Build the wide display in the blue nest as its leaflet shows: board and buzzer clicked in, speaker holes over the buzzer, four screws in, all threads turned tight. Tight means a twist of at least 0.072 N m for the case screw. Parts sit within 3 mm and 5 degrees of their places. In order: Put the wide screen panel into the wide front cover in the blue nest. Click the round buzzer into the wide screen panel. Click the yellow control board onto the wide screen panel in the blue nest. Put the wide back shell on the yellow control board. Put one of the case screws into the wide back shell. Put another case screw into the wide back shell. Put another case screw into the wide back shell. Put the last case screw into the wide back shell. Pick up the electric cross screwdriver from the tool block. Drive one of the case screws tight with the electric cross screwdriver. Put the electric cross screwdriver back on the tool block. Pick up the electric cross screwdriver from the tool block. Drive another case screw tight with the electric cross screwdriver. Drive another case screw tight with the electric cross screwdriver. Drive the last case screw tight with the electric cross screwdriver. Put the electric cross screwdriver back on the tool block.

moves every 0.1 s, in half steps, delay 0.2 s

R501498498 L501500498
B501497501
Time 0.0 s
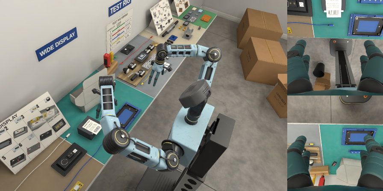C548 R548741511500600500453500412112t519434631i519566631m481566631r481434631e625684509 L474742436500600500547500588111t519566631i519434631m481434631r481566631e494699363

B502490505
B504481510
R505502504 L505498504 B507472514
B510463518
B512455522
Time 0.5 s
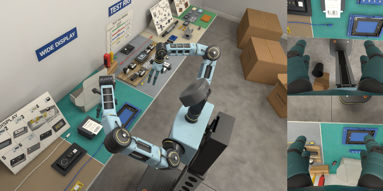C548 R547740515500600500454500411112t519434631i519566631m481566631r481434631e624684513 L475742438500600500546500589111t519566631i519434631m481434631r481566631e496699366

B513449525
B514444528
B515440530
B516438531
B516438530
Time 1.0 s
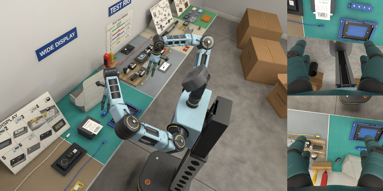C548 R543741537500600500463500407112t519434631i519566631m481566631r481434631e620684540 L478742454500600500537500593111t519566631i519434631m481434631r481566631e505699382

B516439530
B515442529
B514446527
B512452524
B511459520
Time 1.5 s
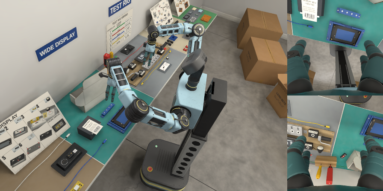C548 R535741564500600499473500404112t519434631i519566631m481566631r481434631e612684574 L480742474500600500527500596111t519566631i519434631m481434631r481566631e515699405

B508467516
B506475512
B504484508
hold
hold
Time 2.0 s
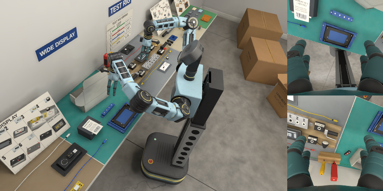C548 R530741578500600499479500402112t519434631i519566631m481566631r481434631e604683596 L480742485500600500521500598111t519566631i519434631m481434631r481566631e520699419

hold
hold
hold
hold
hold
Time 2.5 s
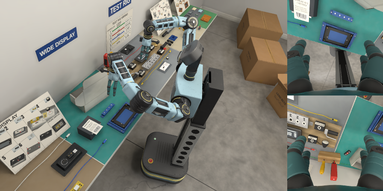C548 R529740577500600500480500402112t519434631i519566631m481566631r481434631e604684597 L480742485500600500520500598111t519566631i519434631m481434631r481566631e520699421

hold
R503500497t500501500i500499500m500499500r500501500 L502500494
R509506505500496500500t500512500i500488500m500488500r500512500 L505504485500494500500
R518518517500490500500 L508512471500488500500
R535534535500480500500t500511499i500489499m500489499r500511499 L513524448500478500500
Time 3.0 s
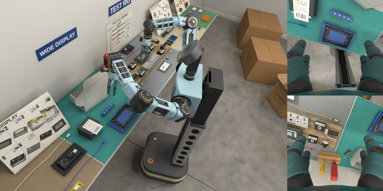C548 R529741578500600500480500402112t519435631i519565631m481565631r481435631e604684597 L480742485500600500520500598111t519566631i519434631m481434631r481566631e520699421

R550552551500470500500t500511499i500490499m500490499r500510499 L518534422500468500500
R567570569500460500500t500512500i500489500m500489500r500511500 L523546394500456500500
R578586581502452501500t500502500i500494500m500494500r500506500 L526556372500446500500
R584596588503446499500t500508500i500487500m500487500r500513500e587594536 L530562360500440500500
R586600588503442499500t500504500i500496500m500496500r500504500e590556503 L532566355500438500500
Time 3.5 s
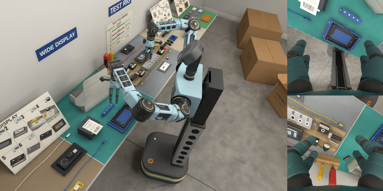C548 R538750588500600499497499400075t519456631i519547631m481547631r481453631e611693605 L483748471500600500500500600111t519566631i519434631m481434631r481566631e522701409

R590602589503442499500i500495500m500495500r500505500 L532568350499436497500
R591602592503442499500t500501500i500499500m500499500r500501500 L532568348499436497500
R593600595504444499500i500499500m500499500r500501500 L532568350499436497500
R594600597504444499500i500501500m500501500r500499500 L532566357498438499500
R593600599504444499500 L530562369498444499500
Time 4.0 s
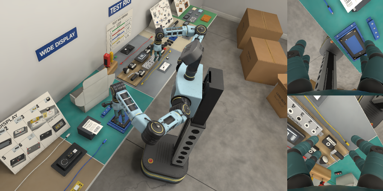C548 R555771606499600498536499407064t519460631i519540631m481540631r481460631e630704606 L489762442500600501457499590111t519566631i519434631m481434631r481566631e535713384

R593600599504444499500 L526552386498450499500
R593600599504444499500 L519540412498462499500
R592598596503444499500 L513528437498474499500
R586590590503450499500 L508516465498484499500
R577578579503456499500 L506508483
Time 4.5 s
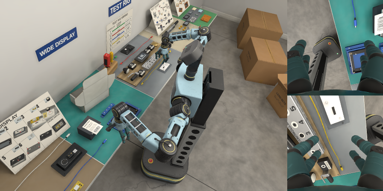C548 R573791626499600499570500428064t519460631i519540631m481540631r481460631e638705601 L493773418499600501429499570111t519566631i519434631m481434631r481566631e552728371

R560560560504466499500
R543542542504476499500 L501500496498500499500
R525522525
hold
R505502504
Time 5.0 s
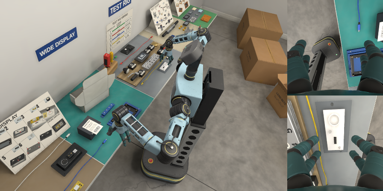C548 R585805639500600499586500449064t519460631i519540631m481540631r481460631e638708603 L494774415500600500425500566111t519566631i519434631m481434631r481566631e555730370

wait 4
R503498499
L504498499
hold
hold
hold
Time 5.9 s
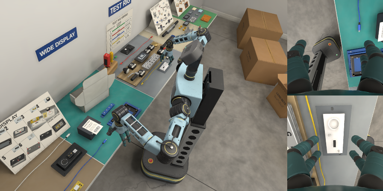C548 R586806640500600500587500450064t519460631i519540631m481540631r481460631e638708603 L494774415500600500425500567111t519566631i519434631m481434631r481566631e555730370

L501500498
hold
R503500499
R503504499500498500500
R503512499
R500524500
R500534500
R500542500
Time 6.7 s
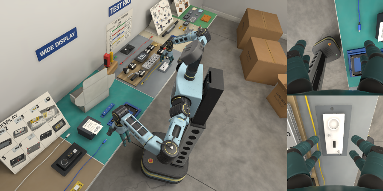C548 R586807640500600500587500451064t519460631i519540631m481540631r481460631e638709603 L494774415500600500425500567111t519566631i519434631m481434631r481566631e555730370

R500546500e486520516
R500544500e489522515
R500540500
R500532500
R501526498
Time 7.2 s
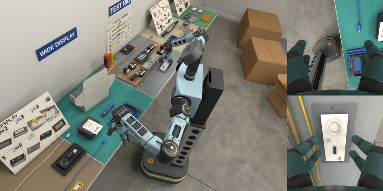C548 R586816640500600500587500451064t519460631i519540631m481540631r481460631e635712606 L494774415500600500425500567111t519566631i519434631m481434631r481566631e555730370

R503518499
R503512499
hold
hold
Rm500499500r500501500
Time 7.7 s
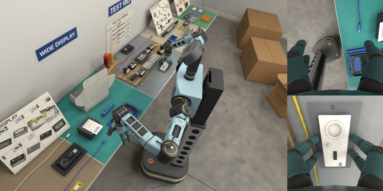C548 R586820640500600500587500451064t519460631i519540631m481540631r481460631e633714608 L494774415500600500425500567111t519566631i519434631m481434631r481566631e555730370

Ri500499500
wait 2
Rt500505500i500495500m500495500r500505500
hold
Rt500505500i500495500
Rt500505500i500495500m500495500r500505500
Rt500505500i500495500m500495500r500505500
Rt500505500i500495500m500495500r500505500
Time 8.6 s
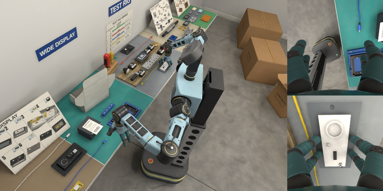C548 R586820640500600500587500451057t519464631i519537631m481538631r481462631e633714608 L494774415500600500425500567111t519566631i519434631m481434631r481566631e555730370

Rt500499500i500495500m500495500r500505500
Rt500499500i500495500m500495500r500505500
Ri500499500m500495500r500501500
Rt500502500i500498500m500498500r500503500
Rt500506499i500493499m500493499r500508499
Rt500510499i500487498m500488498r500514498
R502502501i500486498m500486498r500515498
Rt500509499
R503500499
hold
R503498499
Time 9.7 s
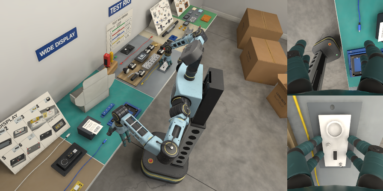C548 R585820640500600500587500451049t519467631i519532631m481532631r481467631e633714608 L494774415500600500425500567111t519566631i519434631m481434631r481566631e555730370

hold
R503492499
R503484499
R498474493
R491468482
R479466461
R465470435
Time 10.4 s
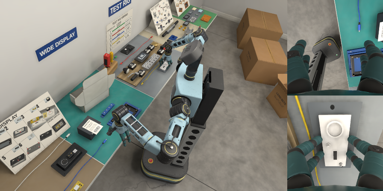C548 R585817640500600500587500451049t519467631i519533631m481533631r481467631e634713607 L494774415500600500425500567111t519566631i519434631m481434631r481566631e555730370

R450476405e499490496
R435486379e492500506
R425492359
R420494350
R419494346
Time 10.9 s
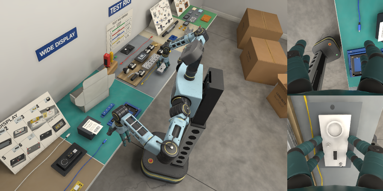C548 R576813623500600501587500451049t519467631i519533631m481533631r481467631e634710606 L494774415500600500425500567111t519566631i519434631m481434631r481566631e555730370

R419496346
R419496346
R419496346
R419496346
R417494345
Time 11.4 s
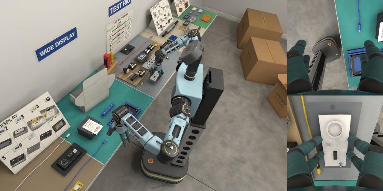C548 R559812592501600501587500451049t519467631i519533631m481533631r481467631e624719613 L494774415500600500425500567111t519566631i519434631m481434631r481566631e555730370

R416494347
R416494347e340644473
R417494345e332628448
R418494343e331608426
R418494343
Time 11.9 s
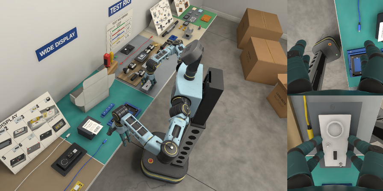C548 R542811562501600501587500450049t519467631i519533631m481533631r481467631e598747617 L494774415500600500425500567111t519566631i519434631m481434631r481566631e555730370

R418494343
R418494343
R420494344
R420494344
R419494346
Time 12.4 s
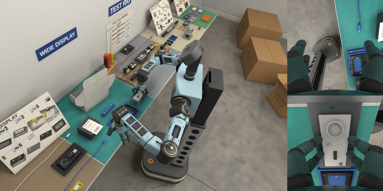C548 R524811530501600501587500450049t519467631i519533631m481533631r481467631e565765598 L494774415500600500425500567111t519566631i519434631m481434631r481566631e555730370

R420496349
R421498351
R430500364
R442502385
R457504416
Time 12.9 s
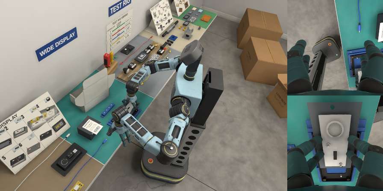C548 R507810499502600501587499450049t519467631i519533631m481533631r481467631e545766568 L494774415500600500425500567111t519566631i519434631m481434631r481566631e555730370

R471506448
R484506473
hold
hold
hold
